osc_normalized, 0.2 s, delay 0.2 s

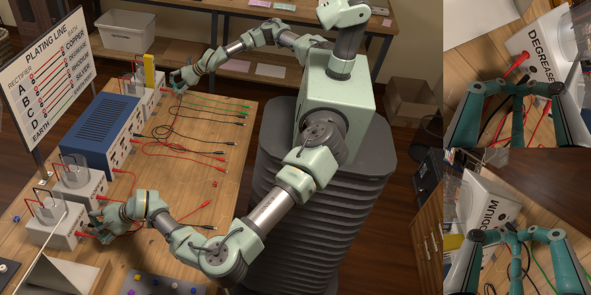R 631 -406 886, 71 0 -70, -70 0 -71, 1, tips 0 -7 130, 9 4 133, -9 3 133. L 631 363 885, 71 -1 -71, 71 0 71, 1, tips 0 6 130, 9 -4 133, -9 -4 132. Base. Camera 194 903 1829, 11 -71 -69, -98 -20 6

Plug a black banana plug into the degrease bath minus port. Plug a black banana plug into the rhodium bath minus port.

[0.028, -0.001, -0.004, 0.000, 0.000, 0.000, 1.00, 0.000, 0.000, 0.000, 0.000, 0.000, 0.000, 0.000, 0.000, 0.000, 0.027, 0.000, -0.002, 0.000, 0.000, 0.000, 1.00, 0.000, 0.000, 0.000, 0.000, 0.000, 0.000, 0.000, 0.000, 0.000, 0.000, 0.000, 0.000]
